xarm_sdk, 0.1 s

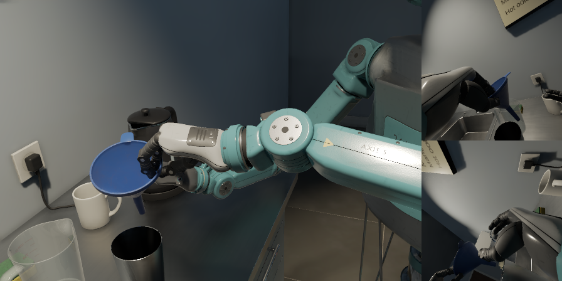R 640 -183 217, 36 70 62, 89 -45 0, 50, tips 15 15 124, 21 80 125, 4 79 125. L 666 -14 303, 40 -57 -72, -77 22 -60, 0, tips 15 -38 124, 20 -51 126, 4 -52 125. Camera 759 522 600, -29 -85 -43, -93 36 -8
right.set_servo_cartesian([639.8, -182.8, 217.4, -0.3, -51.8, -116.5])
right.set_gripper_position(442)
right.move_thumb(14.9, 14.5, 124.3)
right.move_index(21.4, 79.5, 125.1)
right.move_middle(3.6, 79.3, 125.2)
left.set_servo_cartesian([666.3, -13.7, 302.7, -140.0, -20.6, -122.1])
left.set_gripper_position(0)
left.move_thumb(14.8, -38.2, 123.9)
left.move_index(20.2, -51.1, 125.7)
left.move_middle(3.7, -51.8, 124.8)

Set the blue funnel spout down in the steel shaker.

right.set_servo_cartesian([639.8, -182.9, 217.7, -0.2, -51.8, -116.6])
right.set_gripper_position(444)
right.move_thumb(14.9, 14.2, 124.3)
right.move_index(21.3, 79.7, 125.1)
right.move_middle(3.7, 79.4, 125.2)
left.set_servo_cartesian([672.9, -6.2, 299.8, -141.2, -6.3, -122.3])
left.move_thumb(16.0, -50.5, 119.6)
left.move_index(19.7, -42.1, 122.3)
left.move_middle(4.2, -48.8, 122.9)
